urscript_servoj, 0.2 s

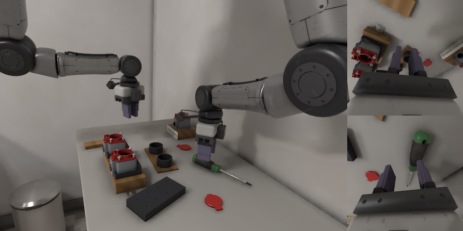R joints -7 27 -41 101 15 -77 -43, 253 -183 69, 0 0 -100, 100 -7 0, 48. L joints 6 23 -48 103 20 -90 114, 320 120 134, 0 0 -100, 91 -42 0, 19. Torso joints 629. Base. Camera -353 -271 372, 91 30 -30, 33 -94 4
servoj([-0.1303, 0.4745, -0.7200, 1.7597, 0.2600, -1.3473, -0.7578]) # right
rq_move(124) # right
servoj([0.1071, 0.4031, -0.8393, 1.8012, 0.3488, -1.5649, 1.9895]) # left
rq_move(202) # left
set_torso([0.629])
set_base([0.000, 0.000, 0.0000])

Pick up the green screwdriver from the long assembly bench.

servoj([-0.1437, 0.4426, -0.6240, 1.7086, 0.2670, -1.3338, -0.6178]) # right
set_base([0.000, 0.000, 0.0001])
